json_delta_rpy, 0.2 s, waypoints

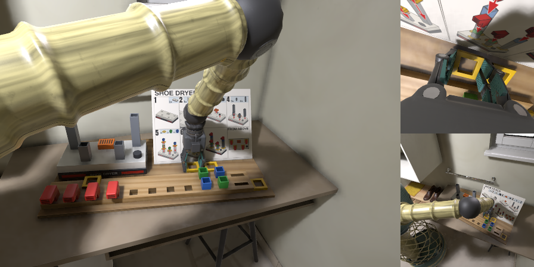R 808 -320 30, 0 0 -100, 48 -88 0, 53. Camera 72 -561 633, 83 24 -51, 32 -95 6

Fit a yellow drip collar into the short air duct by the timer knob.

{"arm": {"position": {"x": -0.6, "y": 1.7, "z": 12.4}, "rotation": {"roll": 0.1, "pitch": -0.1, "yaw": 0.0}, "grip": 0.41}}
